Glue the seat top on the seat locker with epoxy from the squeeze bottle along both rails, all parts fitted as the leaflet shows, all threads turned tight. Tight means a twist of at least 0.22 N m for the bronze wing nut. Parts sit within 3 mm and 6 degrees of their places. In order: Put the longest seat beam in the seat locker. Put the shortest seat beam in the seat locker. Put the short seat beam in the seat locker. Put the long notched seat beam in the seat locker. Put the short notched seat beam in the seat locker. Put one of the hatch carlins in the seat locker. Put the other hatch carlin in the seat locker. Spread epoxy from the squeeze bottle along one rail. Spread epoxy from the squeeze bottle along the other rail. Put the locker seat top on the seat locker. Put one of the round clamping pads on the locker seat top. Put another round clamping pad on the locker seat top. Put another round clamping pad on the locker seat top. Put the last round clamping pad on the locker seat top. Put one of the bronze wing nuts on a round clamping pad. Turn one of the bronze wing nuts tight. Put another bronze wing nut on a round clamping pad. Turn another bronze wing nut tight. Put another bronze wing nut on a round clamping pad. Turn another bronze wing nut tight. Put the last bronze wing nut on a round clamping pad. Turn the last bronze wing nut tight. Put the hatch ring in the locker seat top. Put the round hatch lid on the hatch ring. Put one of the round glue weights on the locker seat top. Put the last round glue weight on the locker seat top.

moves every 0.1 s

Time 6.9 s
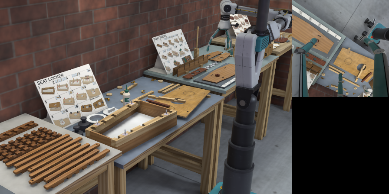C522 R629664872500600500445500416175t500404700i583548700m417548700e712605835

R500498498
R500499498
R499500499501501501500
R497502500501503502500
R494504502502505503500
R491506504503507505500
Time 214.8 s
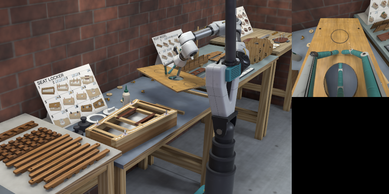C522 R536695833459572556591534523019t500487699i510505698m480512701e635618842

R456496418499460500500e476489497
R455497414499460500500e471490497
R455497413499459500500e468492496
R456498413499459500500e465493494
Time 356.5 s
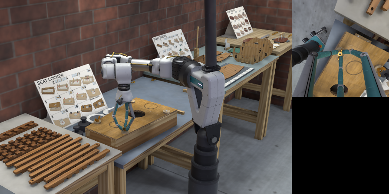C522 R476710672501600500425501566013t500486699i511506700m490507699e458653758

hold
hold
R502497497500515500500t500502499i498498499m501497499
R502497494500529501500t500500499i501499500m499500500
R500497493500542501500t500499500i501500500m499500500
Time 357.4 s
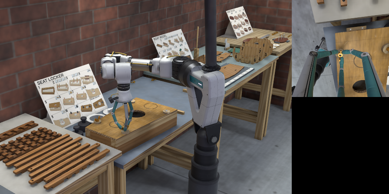C522 R475710671500600500476500597020t500484699i512508699m486514700e458652756

R495498499500551500500t500497500i504502500m498494498
R496498501500551500500t500493500i507504500m493496498
R497497503500551500500t500490500i509505500m488497498
R498497504500551500500m488497498e504496510
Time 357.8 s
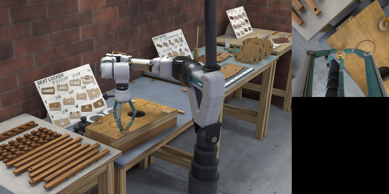C522 R473709672500600500529500596037t500475700i520513699m480516699e458652757

R500497504500551500500t500496500i505502500m489496499
R502497504500551500500m492496500
R503497504500551500500
R503498505500551500500m497496501
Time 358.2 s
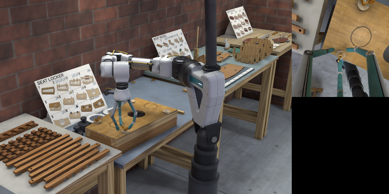C522 R473709673500600500574500568048t500471699i525515699m471515698e459651759

R503498504500551500500m499497501
R501499503500551500500m500497501
R498499501501550500500m501497500
R495500502501550500500m502497500e503496508
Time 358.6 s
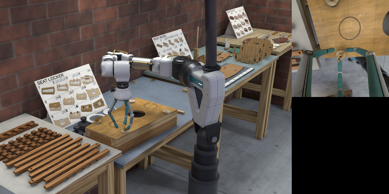C522 R474709675500600499598500520048t500471699i525515699m470515700e460651761

R494500506501550500500m503496500e505495511
R496499511500550500500m503496500e508496519
R500500517500551500500m503496500
R506500520500551500500
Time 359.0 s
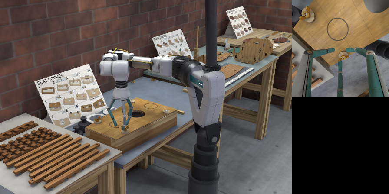C522 R472709677500600500595500468048t500471699i525515699m471516700e461649764

R514500520500551500500m504495499
R522500516501550500500m505494499
R526499511501544500500m506494499
R516495508501512500500m507495498
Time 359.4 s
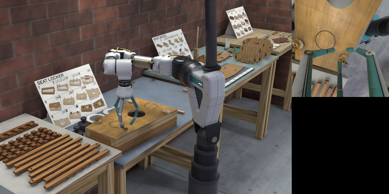C522 R477709682500600499566500425048t500471699i525515699m469514700e463649769

R502491506501475500500m509496498
R489487504501444500500m510498498e503498508
R482485499500429500500m509500499e502497504
R482487489500423500500m507502499e497496494
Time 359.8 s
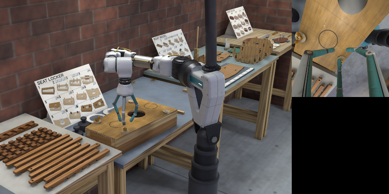C522 R475706684500600500589500454043t500471699i525515699m478510699e464649770

R485490479500421500500m502503500
R492494471500421500500m496503501
R500497468500421501500m495503501
R509498469500421501500m496502501
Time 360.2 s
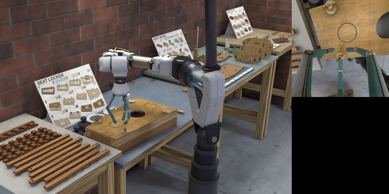C522 R472704677501600500594499534044t500471699i525515699m477514699e460648762

R517498472500420501500m498501500
R523498477500420500500
R527499482500421500500e493503480
R529500490500421500500e495503488
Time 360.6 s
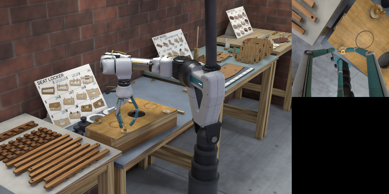C522 R477704669500600501537499593046t500471699i525515699m475515699e457650752

R529499496499421500500e498503493
R527499504500421500500e500504499
R522499509500421500500e502498510
R514500514500421500500e505495519
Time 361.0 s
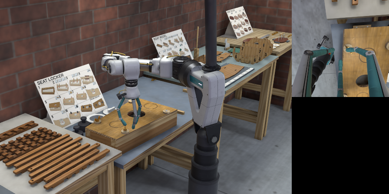C522 R485704669500600500456500590046t500471699i525515699m475515699e456650750

R504501516500421500500e507496524
R496505516500421499500e508504527
R490508514500421499500e509508525
R487511511500421500500
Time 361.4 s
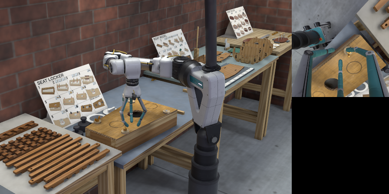C522 R485705674500600500404500528046t500471699i525515699m475515699e458650756

R486512507500428500500
R489510501500467500500
R493507494501512500500
R495503491501550500500
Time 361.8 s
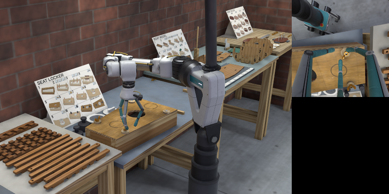C522 R481709675501600500402501480046t500471699i525514699m475515699e459653759

R497501491501569501500e498498496
R497500494500576501500i501503501e500496500
R497500497500578501500i501504501e501496504
R500499500500579500500i501505501
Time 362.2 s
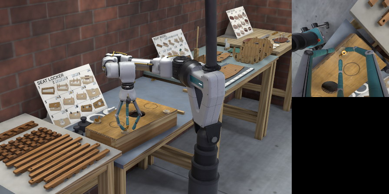C522 R480709673500600500414500551045t500471699i525511699m475515699e458652757

R503499501500580500500i500506500
R507499499500580500500i500507500
R509500497500580500500e500496499
R510499492500579500500i498507500
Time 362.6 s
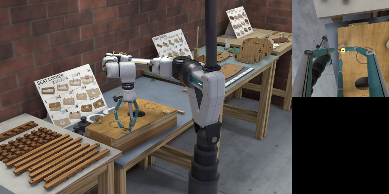C522 R480709673500600500481500598047t500471699i528514699m475515699e458651757

R509499488500579500500
R506499484500579500500i496505500
R502499480500580500500i495503500
R495499479500580500500i494502500e495496484
